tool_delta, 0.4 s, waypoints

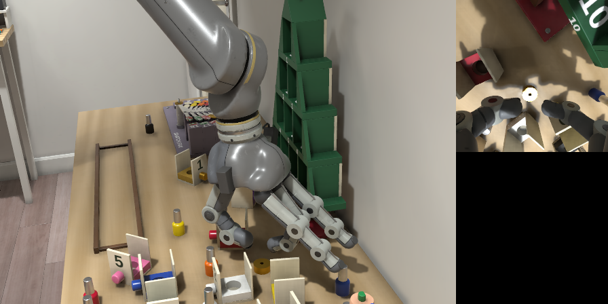R 20 473 707, 12 99 -4, 87 -12 -49, 25, tips 0 -25 158, 30 122 159, 0 23 160, -30 124 157. Camera 513, -2 41 91, 100 6 0

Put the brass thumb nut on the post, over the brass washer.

R501499529500500500499t500500500i500503497m500500500r500499500
